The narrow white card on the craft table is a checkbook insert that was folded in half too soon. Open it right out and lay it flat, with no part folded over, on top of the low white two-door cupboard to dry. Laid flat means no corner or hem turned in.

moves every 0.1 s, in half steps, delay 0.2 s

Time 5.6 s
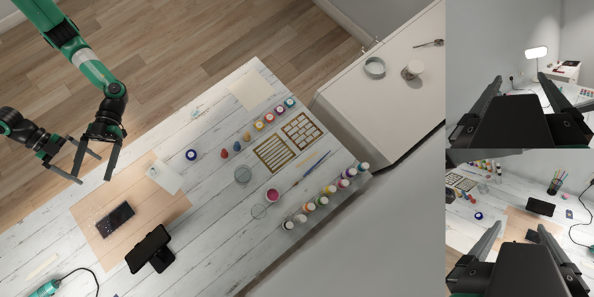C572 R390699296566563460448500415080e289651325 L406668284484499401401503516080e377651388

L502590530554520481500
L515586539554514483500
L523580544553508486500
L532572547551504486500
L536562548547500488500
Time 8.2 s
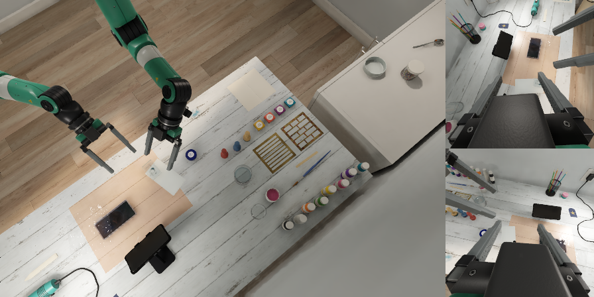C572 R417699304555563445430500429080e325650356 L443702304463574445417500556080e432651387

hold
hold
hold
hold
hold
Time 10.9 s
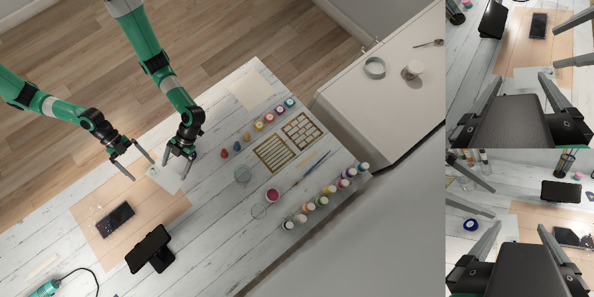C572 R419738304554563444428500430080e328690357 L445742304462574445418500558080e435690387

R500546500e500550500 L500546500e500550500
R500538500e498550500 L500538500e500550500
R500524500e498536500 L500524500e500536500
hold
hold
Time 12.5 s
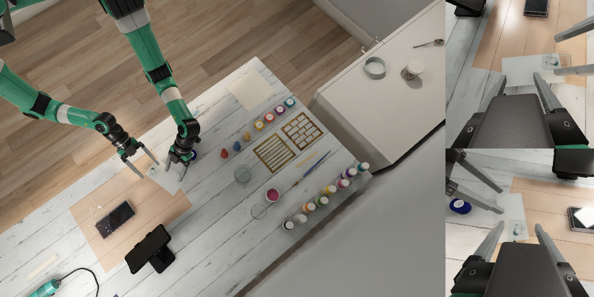C572 R417760311548570447426500432068e330701356 L439763305465580452420500560060e434702387

R500524502 L500512500
R500516500 L500508500
L500504500
hold
hold
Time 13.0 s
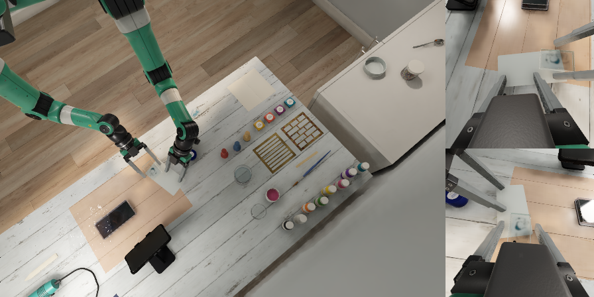C572 R417764311548571448426500433068e331701355 L439765306465581453420500560060e434702387

hold
L500502500
R500502500500500500470
hold
hold
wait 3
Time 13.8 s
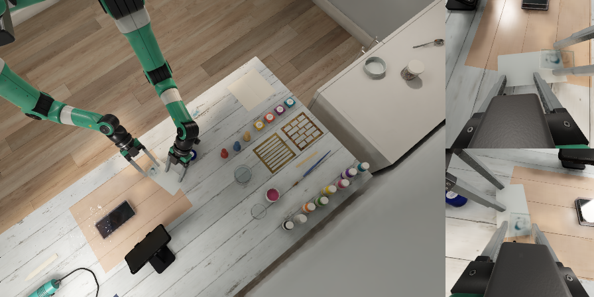C572 R417765311548571448426500433049e331701355 L439765306465581452420500560060e434701387

R500498500
R498492502
R497484504 L502502500
R487482510500494500500 L509502493
R480484515500488500500 L518502486
R472494519500484500500 L524502481
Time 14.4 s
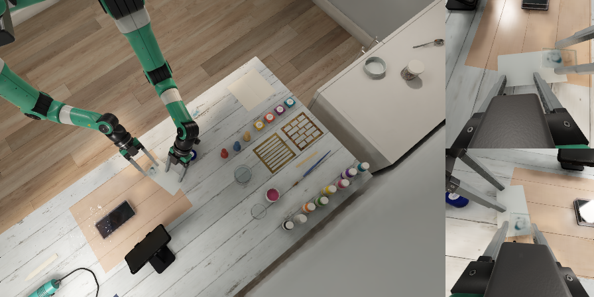C572 R417763312548571448426500432049e331701355 L439765306465581452420500560060e434701387

R472504521500484500500 L526502481
R478514519500488500500 L526502481
R487518512500492500500 L526500483
R495516505 L521492489
R498512502 L512484497
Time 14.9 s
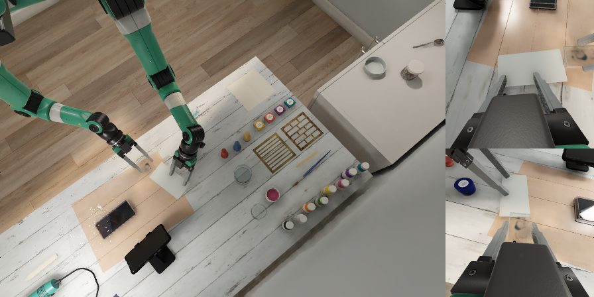C572 R411764316553571454434500425049e322700357 L445765301464580452420500560060e438700381

L504484500
R500504500
hold
hold
hold
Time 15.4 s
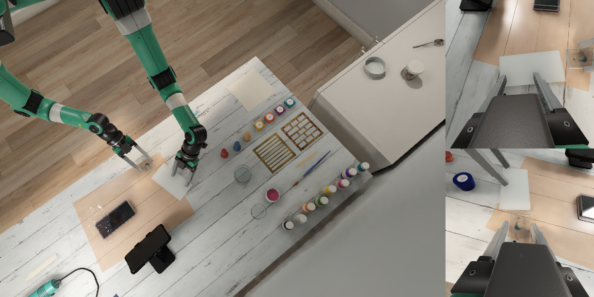C572 R411765316554571454435500424049e322700357 L446763301465581453420500560060e438700381

hold
hold
hold
L498500500
hold
hold
hold
R500500500500500500513
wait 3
R500498500 L498500502
R500484500 L492498513
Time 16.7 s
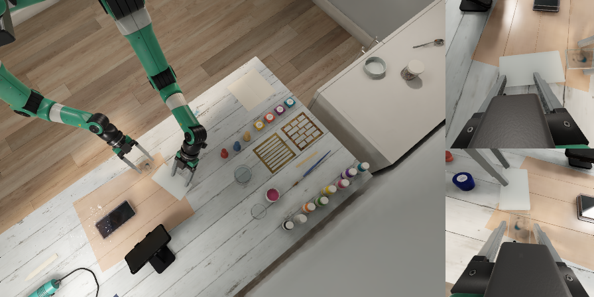C572 R411765316553571454435500424062e322700357 L446763301465581453420500560060e438700381

R502468500 L481496528
R509458493 L474494537
R516462484500498500460 L473496542
R522476465498496500460 L475496539
R522494447498496502460 L476496537
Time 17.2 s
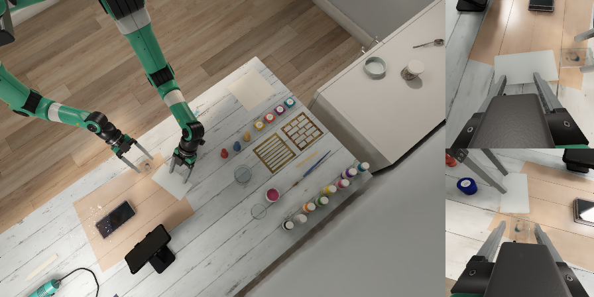C572 R412760316553571454435500424062e322700358 L443762306465581453420500559060e434701387

R521504437496494502460 L483496526
R518506433496494502466 L492498513
R516506434496492502500
R517504438496492502500
R511504456
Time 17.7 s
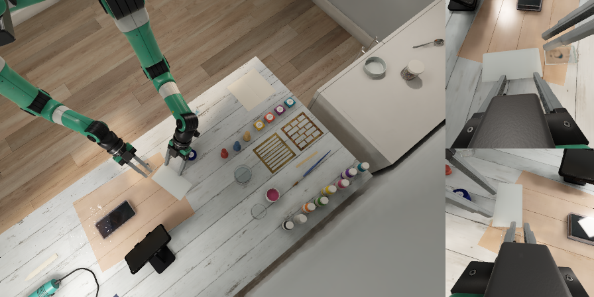C572 R417759303555571455438498421002e331701358 L439761312465581452420500559060e431702393

hold
hold
hold
hold
R500510500 L500508498505498495500
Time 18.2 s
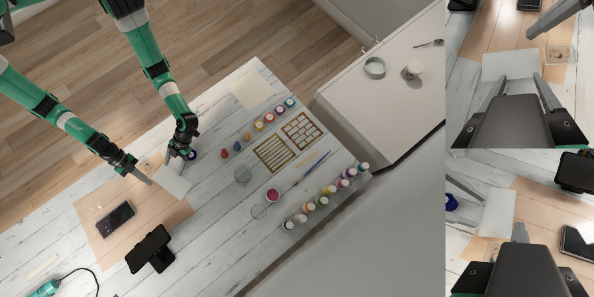C572 R419759297555571456441496419000e335702357 L439762312465581453420500560060e431702392

R502520500 L500514498509498493500
R502528500500498500500 L500520498513498490500
R502528500 L502520500513498490500
R500522500 L502516500
R500516500 L500512500
